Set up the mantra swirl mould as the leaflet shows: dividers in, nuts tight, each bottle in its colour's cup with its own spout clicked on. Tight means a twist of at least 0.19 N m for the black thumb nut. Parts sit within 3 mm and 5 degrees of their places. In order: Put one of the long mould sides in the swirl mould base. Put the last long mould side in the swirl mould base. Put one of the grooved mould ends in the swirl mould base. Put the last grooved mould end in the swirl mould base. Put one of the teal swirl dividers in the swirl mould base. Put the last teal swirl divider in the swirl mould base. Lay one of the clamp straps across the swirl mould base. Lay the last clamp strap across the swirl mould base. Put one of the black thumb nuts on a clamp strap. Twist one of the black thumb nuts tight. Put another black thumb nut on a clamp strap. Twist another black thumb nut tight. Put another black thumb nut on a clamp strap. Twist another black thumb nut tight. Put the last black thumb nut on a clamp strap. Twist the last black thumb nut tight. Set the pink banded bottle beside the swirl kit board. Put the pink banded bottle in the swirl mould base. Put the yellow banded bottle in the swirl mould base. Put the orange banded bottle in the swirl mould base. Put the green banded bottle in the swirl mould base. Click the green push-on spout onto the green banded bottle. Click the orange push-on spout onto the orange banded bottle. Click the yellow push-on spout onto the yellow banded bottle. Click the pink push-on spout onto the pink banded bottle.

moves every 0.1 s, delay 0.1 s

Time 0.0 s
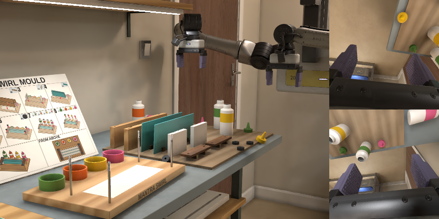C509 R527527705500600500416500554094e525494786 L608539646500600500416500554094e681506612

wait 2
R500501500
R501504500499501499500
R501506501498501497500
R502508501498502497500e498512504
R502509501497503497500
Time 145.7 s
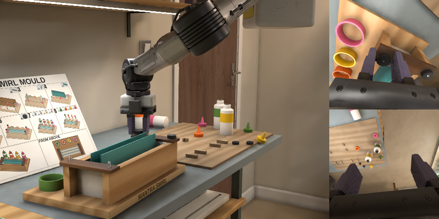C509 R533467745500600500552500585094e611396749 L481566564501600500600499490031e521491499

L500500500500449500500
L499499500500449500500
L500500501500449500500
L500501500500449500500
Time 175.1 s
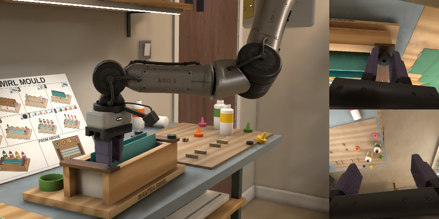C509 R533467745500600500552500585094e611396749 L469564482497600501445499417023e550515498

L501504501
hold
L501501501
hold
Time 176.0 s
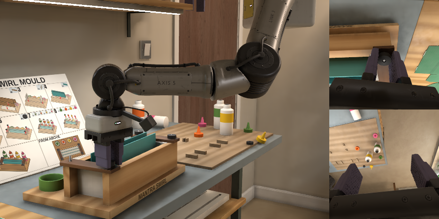C509 R533467745500600500552500585094e611396749 L469565482498600501435499424023e550514498

L501501501500552500500e499485486
L501501501500553500500
L501501500500553500500
L501501500500553500500
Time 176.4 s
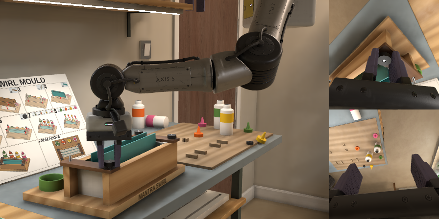C509 R533467745500600500552500585094e611396749 L469565482499600502400499495023e550508492

L501501500500553500500
L501501500500553500500
L501501500500553499500
L500501500500553499500
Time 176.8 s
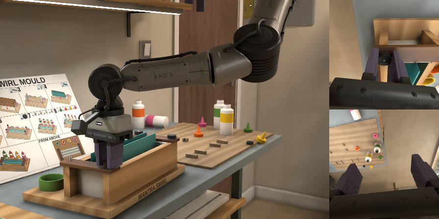C509 R533467745500600500552500585094e611396749 L469565482501600502428499569023e549504489

L500501500500553500500
L500501500500553500500
L500501500500553500500
L500501500500553500500
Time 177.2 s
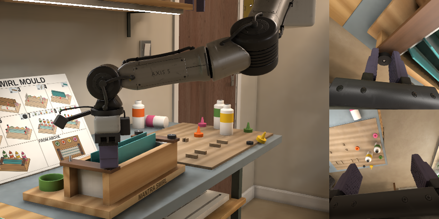C509 R533467745500600500552500585094e611396749 L469565482502600501500499600023e547500487

L500501500500553500500
L500501501500553500500
L500501501500553500500
L500501501500553500500
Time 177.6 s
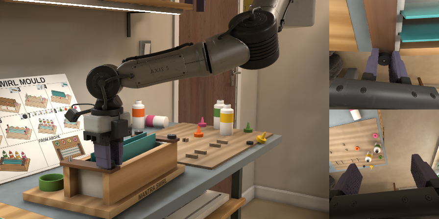C509 R533467745500600500552500585094e611396749 L469565482502600499572499569023e547497485

L500501501500554500500
L500501501500554500500
L500501501500553500500
L500501501500553500500
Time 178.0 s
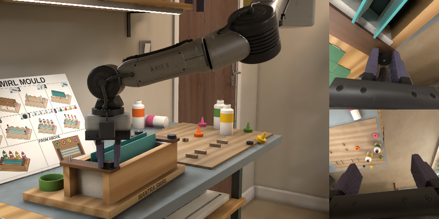C509 R533467745500600500552500585094e611396749 L469566482500600497600500495023e547494483

L500501501500553500500
L501500501500551500500
L501500501500542500500
L501500501500530499510
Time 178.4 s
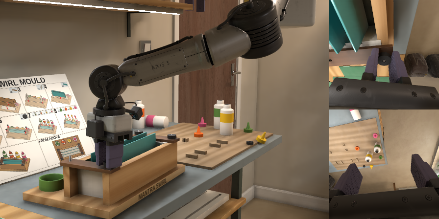C509 R533467745500600500552500585094e611396749 L469566482498600498566500425023e547491482

L501500501500516499508
hold
hold
hold
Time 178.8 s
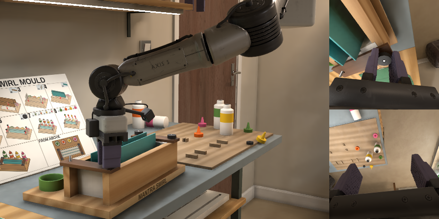C509 R533467745500600500552500585094e611396749 L469566482498600498542499409024e546490481

hold
L499500499500498500500
L499500500500489500500
L500500500500477500500
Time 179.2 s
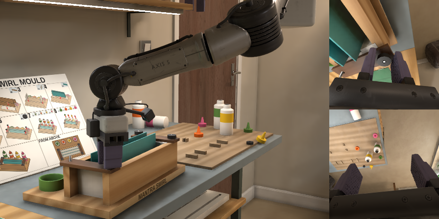C509 R533467745500600500552500585094e611396749 L469566482498600498543499410031e546491481

L501500500500464500500
L501500500500454500500
L500500500500450500500
L500500500500448500500
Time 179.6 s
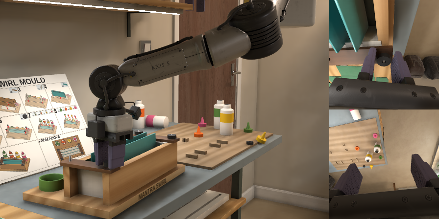C509 R533467745500600500552500585094e611396749 L469566482499600498582499443031e547492482

L500500500500448500500
L500501500500449500500
L500500500500449500500
L500500500500449500500e500503502
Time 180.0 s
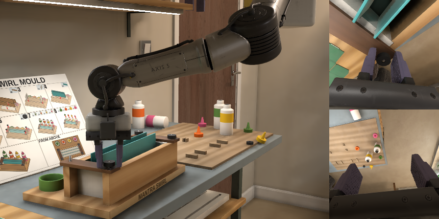C509 R533467745500600500552500585094e611396749 L469566482501600498598500517031e547495484

L500500500500449500500
L500500500500449500500
L500501500500449500500
L500500500500448500500
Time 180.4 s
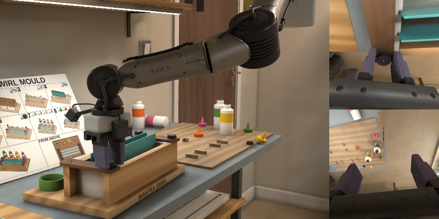C509 R533467745500600500552500585094e611396749 L469566482502600499558500581031e547497485

L500500500500449500500
L500500500500449501500
L500500501500449501500
L500500501500449500500
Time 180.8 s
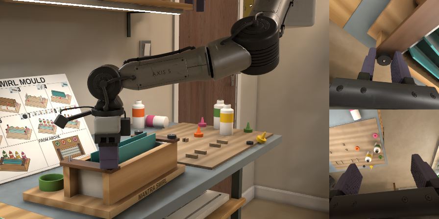C509 R533467745500600500552500585094e611396749 L469566482501600501484500599031e548500487

L500500500500449500500
L500500500500449500500
L500500500500449500500
L499501500499449500500
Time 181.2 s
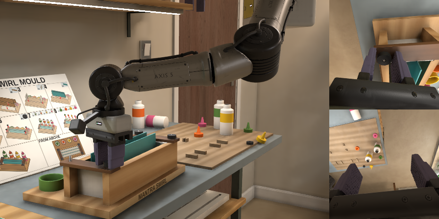C509 R533467745500600500552500585094e611396749 L469566483500600501419499559031e549505489

L500501500499449500500e501509506
L500500500500449500500
L500499499500449500500
L500500500500449500500
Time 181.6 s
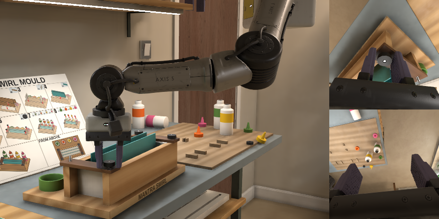C509 R533467745500600500552500585094e611396749 L469566482499600500401500485031e550509493

L500501500499449500500
L500500500499451500500
L500500501500459500500
L500500500500470500483
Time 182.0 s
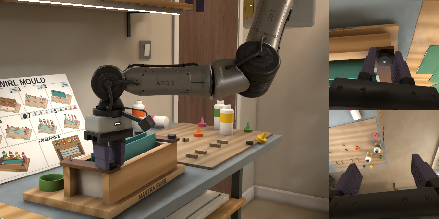C509 R533467745500600500552500585094e611396749 L469566482499600500440499420031e550514498

L500500500500483499500
L499500500500493500500
hold
hold
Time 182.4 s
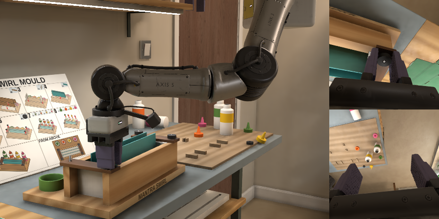C509 R533467745500600500552500585094e611396749 L469566482500600500467500406024e549517501

hold
hold
L500500501500512500500e501495494
L500500501500524500500
L500500501500537500500
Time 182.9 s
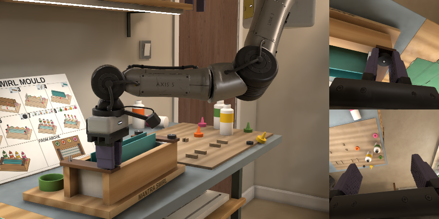C509 R533467745500600500552500585094e611396749 L469566482500600500460500408023e549516500

L500500501500547500500
L500500501500550500500
L500500501500551500500
L500500501500551500500
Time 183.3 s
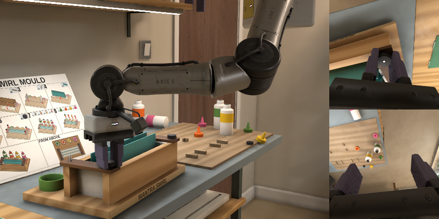C509 R533467745500600500552500585094e611396749 L469566482500600500418499443023e550511495

L500500501500551500500
L500500501500551500500
L500500501500551500500
L501500501500551500500
